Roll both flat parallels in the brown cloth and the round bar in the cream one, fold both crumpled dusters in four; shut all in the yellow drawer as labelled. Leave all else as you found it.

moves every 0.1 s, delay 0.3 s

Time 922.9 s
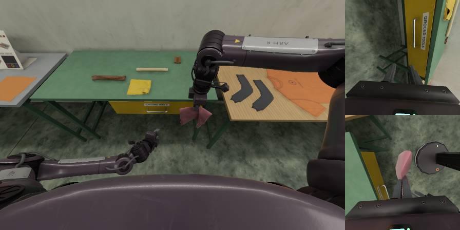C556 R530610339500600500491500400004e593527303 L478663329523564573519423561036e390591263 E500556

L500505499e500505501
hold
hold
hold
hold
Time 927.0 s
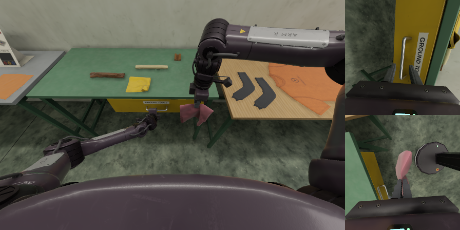C556 R530607339500600500491500400004e593526303 L469673376500561579500421561036e409600278 E500556

L501512516
L501511514
L500510513500500500496
L499508511500500500495
L500506509
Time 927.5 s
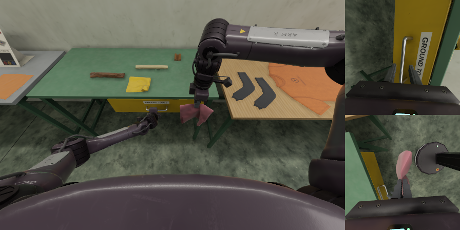C556 R530607339500600500491500400004e593526302 L470679383500562579500421562033e415602281 E500556

L500505507
L500504505
L500502502
hold
L500499499500500500497
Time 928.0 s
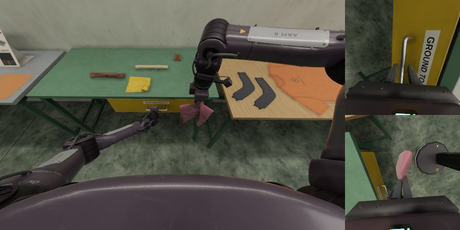C556 R530607339500600500491500400004e593526302 L469682388500562579500421562028e421603283 E500556

L500499499500500500492
hold
L500498499500500500492
hold
hold
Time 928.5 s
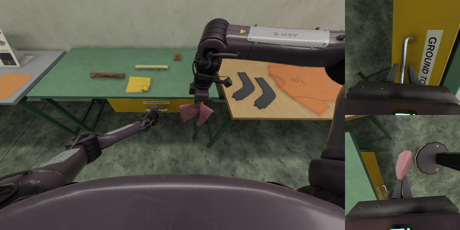C556 R530607339500600500491500400004e593526302 L469683389500562579500421562020e422603283 E500556

L500499499501500500492
hold
L500499499500500500500
L500499499500500500495
hold
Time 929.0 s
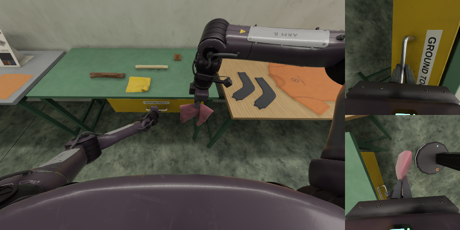C556 R530607339500600500491500400004e593526302 L469683389500561579500421561012e422603283 E500556

hold
hold
hold
hold
hold
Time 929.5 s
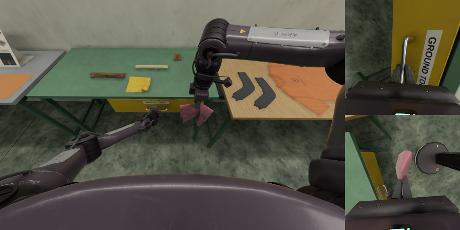C556 R530607339500600500491500400004e593526302 L469683389500561579500421561012e422603283 E500556

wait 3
L499499497
L499499495
L499499493
L500499492
L500499491
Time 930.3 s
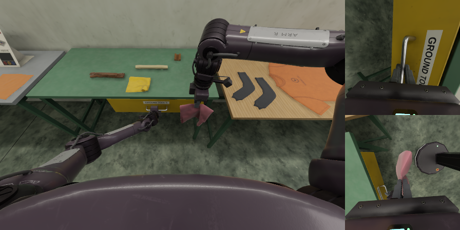C556 R530607338500600500491500400004e593526302 L469683388500561579500421561012e421603283 E500556

L500499490
L500499490
hold
hold
hold
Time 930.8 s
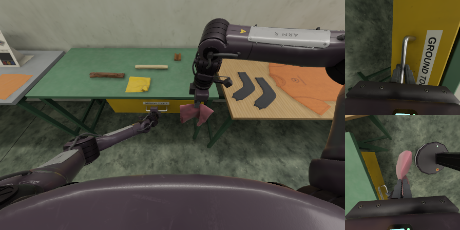C556 R530607338500600500491500400004e593526302 L469683386500561579500421561012e420603281 E500556

L499499492
L499499488
L499499485
L499499483
L499499482
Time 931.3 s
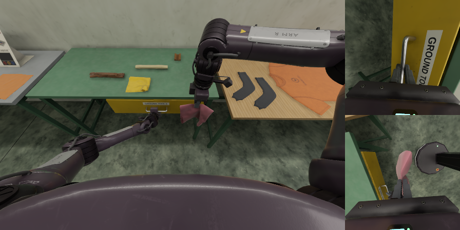C556 R530607338500600500491500400004e593526302 L469683383500561579500421561012e419603280 E500556

L499499482
L499499480
L499499477
L499499474
L499499473
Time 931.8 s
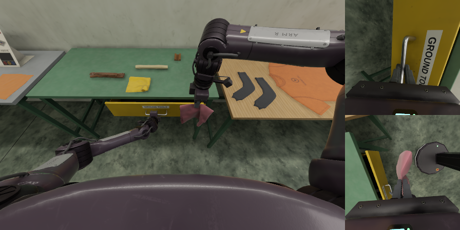C556 R530607338500600500491500400004e593526302 L469683374500561579500421561012e414604277 E500556

L499499472
L499499471e490497494
L500499470
L500499470
L500499470
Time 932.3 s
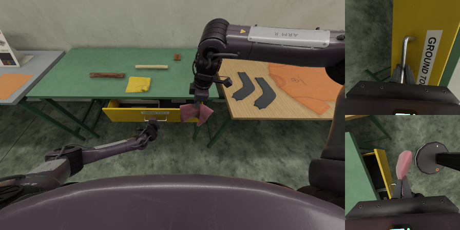C556 R530607338500600500491500400004e593526302 L469683361500561579500421561012e408603272 E500556

L499499470
L499499472
L499499473
L500499475
L500499477
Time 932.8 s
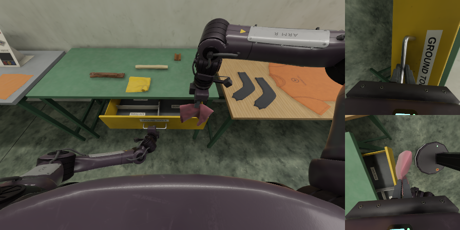C556 R530607338500600500491500400004e593526302 L469683345500561579500421561012e404603267 E500556

L500499479
L500499481
L500499484
L500499486e498499500
L500499487
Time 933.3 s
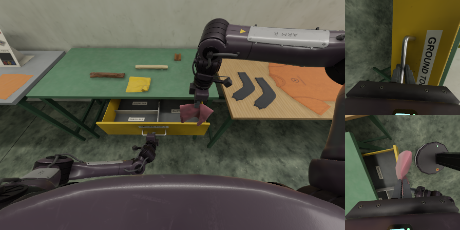C556 R530607339500600500491500400004e593526302 L469683333500561579500421561012e403604264 E500556

L500499488
L500499489
L500499491
L500499494
L500499496
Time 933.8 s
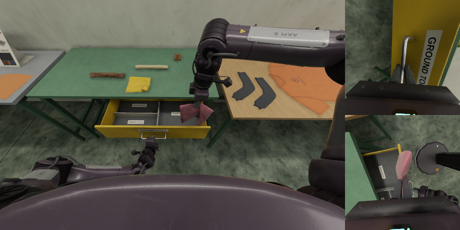C556 R530607339500600500491500400004e593526302 L469683329500561579500421561012e402604263 E500556

hold
hold
hold
hold
hold
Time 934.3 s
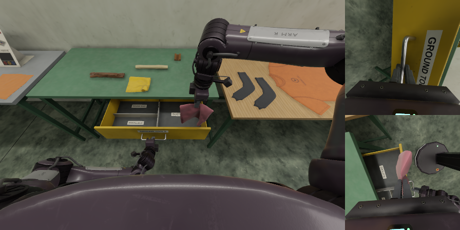C556 R530607339500600500491500400004e593526302 L469683328500561579500421561012e402604263 E500556

hold
L500499493
L500499489
L500499487
L500499488
L500499492
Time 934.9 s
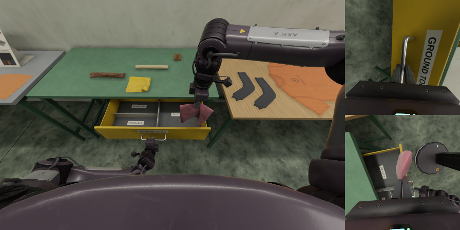C556 R530607339500600500491500400004e593526302 L469683326500561579500421561012e402604262 E500556

hold
L500499498
hold
hold
hold
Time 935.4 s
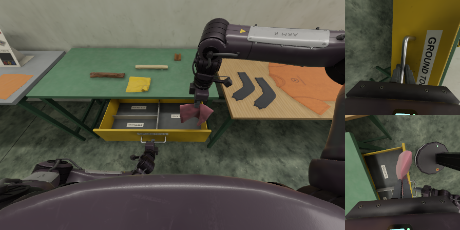C556 R530607339500600500491500400004e593526303 L469683323500561579500421561012e402605261 E500556

hold
L500499493
L500499489
L500499486
L500499488
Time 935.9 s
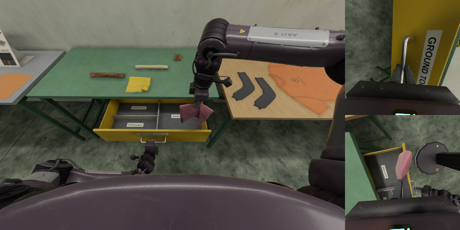C556 R530607339500600500491500400004e593526303 L469683323500561579500421561012e402605261 E500556

L500499492
hold
hold
hold
hold
